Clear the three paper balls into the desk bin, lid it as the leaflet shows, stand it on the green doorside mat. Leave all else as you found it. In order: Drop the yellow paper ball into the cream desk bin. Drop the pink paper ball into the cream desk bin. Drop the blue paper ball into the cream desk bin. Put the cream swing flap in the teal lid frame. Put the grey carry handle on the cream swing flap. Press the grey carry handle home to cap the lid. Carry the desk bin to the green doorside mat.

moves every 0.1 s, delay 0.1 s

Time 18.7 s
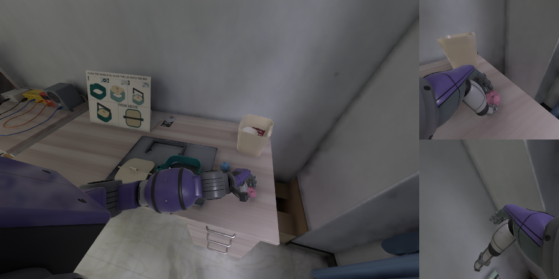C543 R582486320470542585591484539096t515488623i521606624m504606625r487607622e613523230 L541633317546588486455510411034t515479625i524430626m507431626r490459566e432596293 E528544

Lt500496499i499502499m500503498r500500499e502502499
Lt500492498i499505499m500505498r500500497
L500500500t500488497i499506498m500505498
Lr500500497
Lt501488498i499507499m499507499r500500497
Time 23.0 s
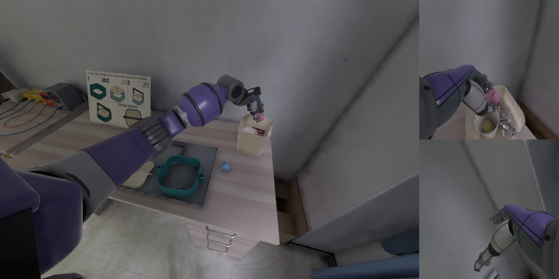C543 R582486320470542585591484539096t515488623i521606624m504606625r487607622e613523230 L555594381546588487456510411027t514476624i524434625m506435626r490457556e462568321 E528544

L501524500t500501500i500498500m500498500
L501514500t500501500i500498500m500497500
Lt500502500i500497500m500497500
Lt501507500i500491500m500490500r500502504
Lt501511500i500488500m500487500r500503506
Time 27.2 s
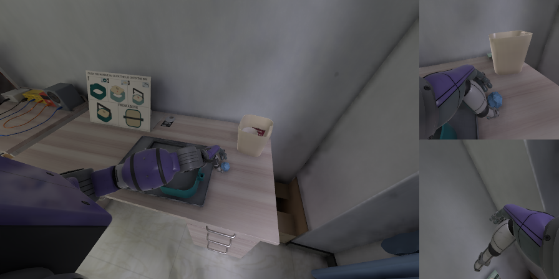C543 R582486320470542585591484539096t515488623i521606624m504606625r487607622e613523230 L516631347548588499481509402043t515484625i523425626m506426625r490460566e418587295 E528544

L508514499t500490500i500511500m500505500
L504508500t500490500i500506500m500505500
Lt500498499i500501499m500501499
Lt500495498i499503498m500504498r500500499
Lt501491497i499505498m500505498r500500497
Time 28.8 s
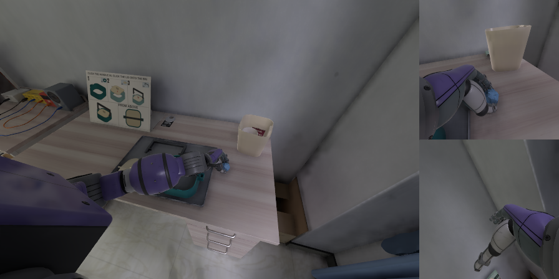C543 R582486320470542585591484539096t515488623i521606624m504606625r487607622e613523230 L519635347548588499481510402026t515476624i524435625m507436625r490458557e421589294 E528544

hold
L500486500t501490498r500499499e497493506
L501470501e495488511
L503457502e496485515
L505452503
L507446506500501500500
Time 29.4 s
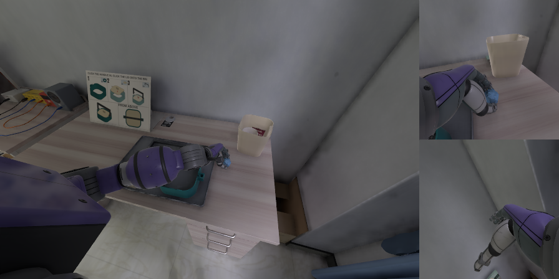C543 R582486320470542585591484539096t515488623i521606624m504606625r487607622e613523230 L519621347548588499481510402025t515476624i524435625m507436625r490457556e420583300 E528544

L509447507
L514449511
L520452517
L529462524e536489525
L536475530e543490523
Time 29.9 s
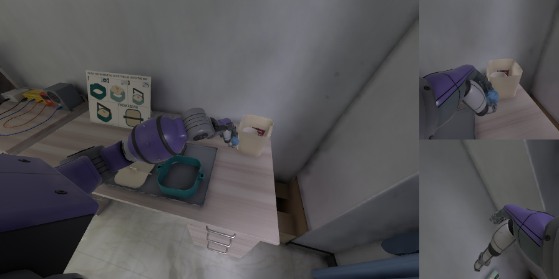C543 R582486320470542586591484539096t515488623i521606624m504606625r487607622e613523230 L527594354548588499480510402025t515476624i523435625m507436625r490457556e431577311 E528544

L541487534e547493519
L543497535e549494514
L544502536e550493511
L543503535e549490508
L535504529
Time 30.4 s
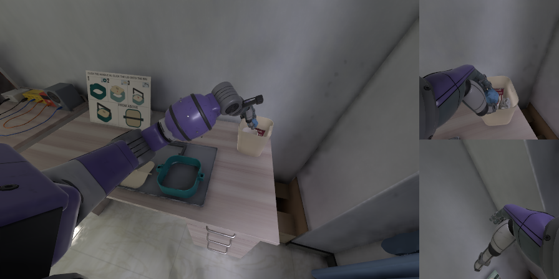C543 R582486320470542585591484539096t515488623i521606624m504606625r487607622e613523230 L549590371548588498480509403025t515476624i523435625m507436625r490457556e458572319 E528544

L525502521
L511502510
L503501504
hold
hold
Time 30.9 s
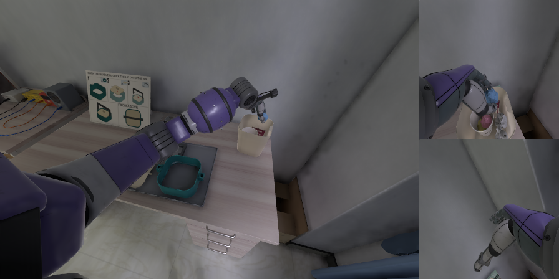C543 R582486320470542585591484539096t515488623i521606624m504606625r487607622e613523230 L558591379548588499480509403025t515476624i523435625m507436625r490457556e466570320 E528544

hold
hold
hold
L500512500t500495499i500502499m500502499
L500524500t501500500i500501500m500501500
L500529500t500501500i500499500m500499500
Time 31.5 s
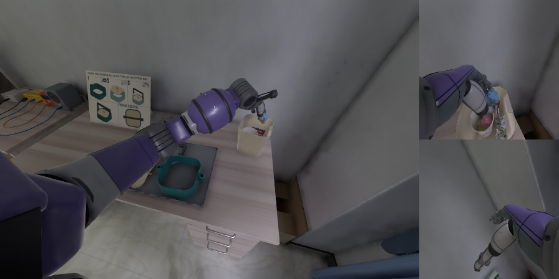C543 R582486320470542585591484539096t515488623i521606624m504606625r487607622e613523230 L558594379548588499480510402026t515476624i524435625m507436625r490457556e466572318 E528544

L499524501t500501500i500498500m500498500
L499515500t500502500i500497500m500497500
Lt500502500i500497500m500497500
Lt500508500i500490500m500489500r500501504
Lt500510500i500487500m500487500r500503506
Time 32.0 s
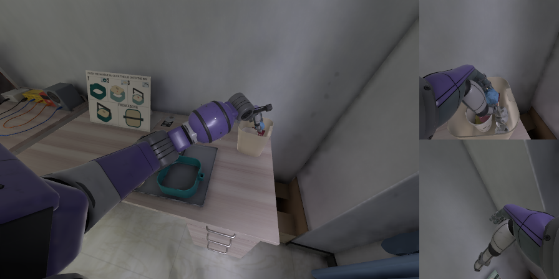C543 R582486320470542585591484539096t515488623i521606624m504606625r487607622e613523230 L558602379548588499480510402033t515480624i524431625m507432625r490457556e466574317 E528544

Lt500507500m500489500r500502508
hold
Lm499498500r500500504
hold
hold
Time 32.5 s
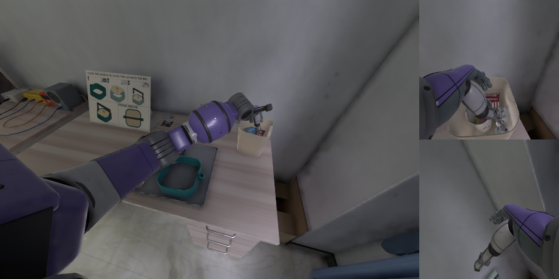C543 R582486320470542585591484539096t515488623i521606624m504606625r487607622e613523230 L558602379548588499480510402054t515488624i524419625m506419625r490460565e466574317 E528544

hold
L501489500t500497500i500502500m500501500
L501476500t500494500i500505500m500507500
L500464501m500510500
L500461500t500496500i500504500m500504500e500482510
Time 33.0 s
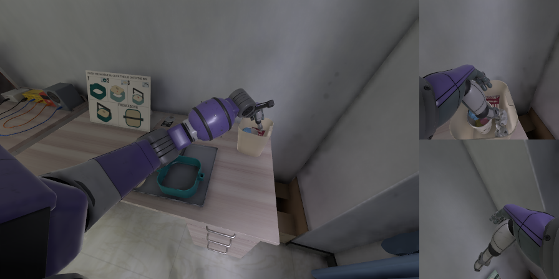C543 R582486320470542585591484539096t515488623i521606624m504606625r487607622e613523230 L558596379548588499480510402047t515484624i524422625m506423625r490460566e466571319 E528544

L500466500t500496500i500504500m500504500
L500475500500501500500i500504500
L500487500t500497500i500503500
Li500500501
Lt500494499i500502500m500503499r500500499
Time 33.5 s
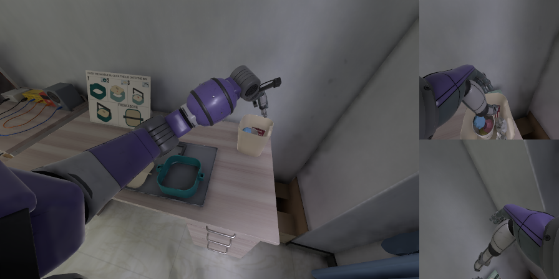C543 R582486320470542585591484539096t515488623i521606624m504606625r487607622e613523230 L558582379548588499479510403036t515479624i524428625m506429625r490460566e466566321 E528544

Lt500501500i500499500m501500500r500500501
Lt500497500i500502500m500502500r499500500
Lt500501501i500501500m500499501r500500501 B500500505
Lt500496500i500503500m500502500r500500499 B500500515
Lt499501500i500499500m500498500r501500500 B500500526
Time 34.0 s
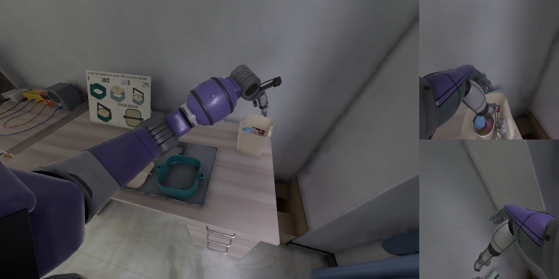C543 R582486320470542585591484540096t515488623i521606624m504606625r487607622e613523232 L558582379548588499479510403032t516477624i524429625m506430625r490460566e465566321 E528544

Li500499500 B500500536
Lr500500501 B500500545
B500500554
B500500561
B500500568
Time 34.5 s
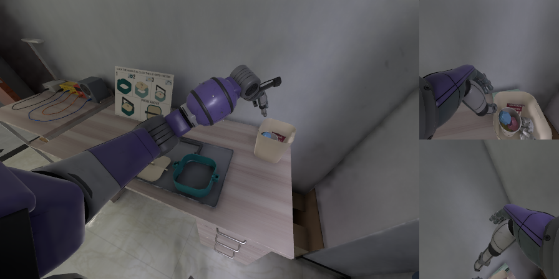C543 R582486320470542585590484540096t515488623i521606624m504606625r487607622e612523234 L558582379548588499479510403034t515477624i524429625m506428625r490460566e463566321 E528544

B500500572
B500500578
B500500579
B500500580
B500500580
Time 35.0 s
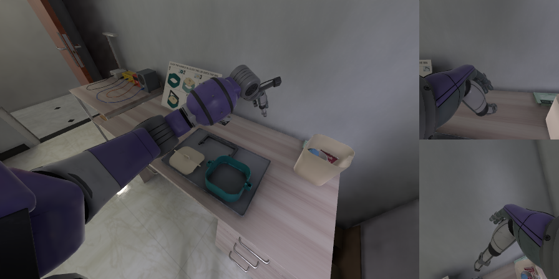C543 R582486320470542585590484540096t515488623i521606624m504606625r487607622e613523230 L558582379548588499479510403034t515477624i524429625m506428625r490460566e466566321 E528544

B500500580
B500500575
B500500571
B500500564
B500500559
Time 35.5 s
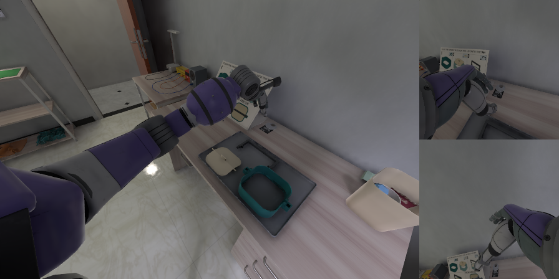C543 R582486320470542585591484540096t515488623i521606624m504606625r487607622e612523233 L558582379548588499479510403034t515477624i524429625m506428625r490460566e464566321 E528544

B500500550
B500500540
B500500530
B500500521
B500500510
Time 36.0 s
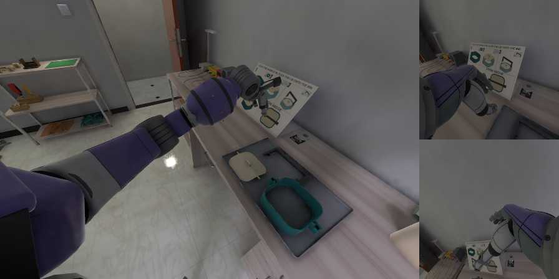C543 R582486320470542585591484539096t515488623i521606624m504606625r487607622e613523231 L558582379548588499479510403034t515477624i524429625m506428625r490460566e466566321 E528544

hold
hold
hold
hold
L498506495502504502500
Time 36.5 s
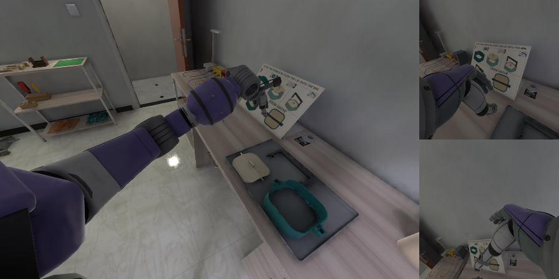C543 R582486320470542585591484540096t515488623i521606624m504606625r487607622e613523231 L558582379548588499479510403034t515477624i524429625m506428625r490460566e466566321 E528544

L497513489504509504500
L495519484505513505500
L493521482506515506500
L493524479506516507500
L493524479506516507500
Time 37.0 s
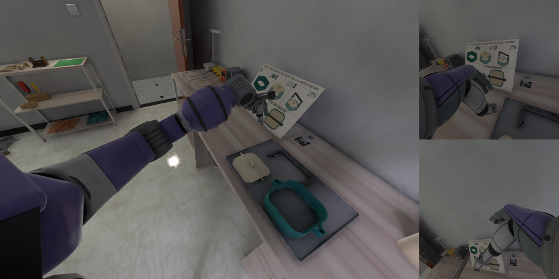C543 R582486320470542585590484540096t515488623i521606624m504606625r487607622e613523230 L555591372540592498459516410034t515477624i524429625m506428625r490460566e459571320 E528544

L494523479506517506500
L494524479507517507500
L493524480507516507500
L493523480506516506500
L494524479506516507500
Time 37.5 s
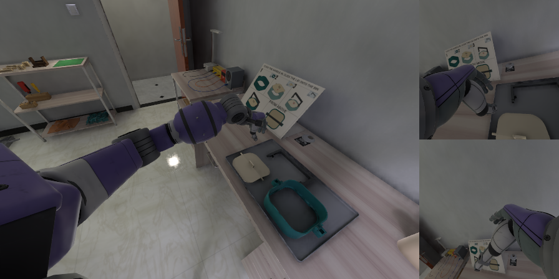C543 R582486320470542585590484540096t515488623i521606624m504606625r487607622e613523230 L551603361528596500432519429034t515477624i524429625m506428625r490460566e451574318 E528544

L494523479506516507500e489500499
L494524478506516507500
L493523480506516506500
L494519484505513505500
L496513489503509504500
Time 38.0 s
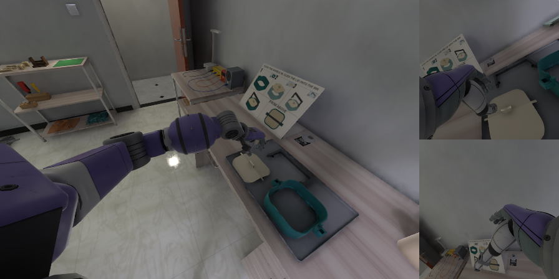C543 R582486320470542585591484540096t515488623i521606624m504606625r487607622e613523230 L547616350517598505413517454034t515477624i524429625m506428625r490460566e446575317 E528544

L499506494
L500502498
L500500500500501500500
hold
hold
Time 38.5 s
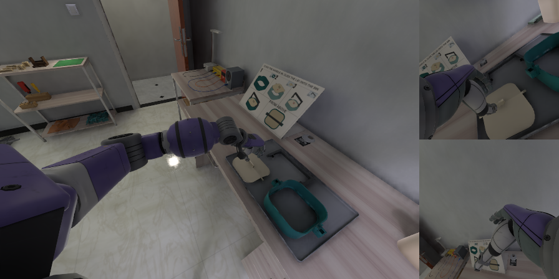C543 R582486320470542585591484539096t515488623i521606624m504606625r487607622e613523230 L547619348514599506410516460034t515477624i524429625m506428625r490460566e445575317 E528544

hold
hold
L501508500500499500500t500496500i500505500m500504500
L502516500
L503520499i500505500m500504500
L502519500t500497500i500505500m500504500
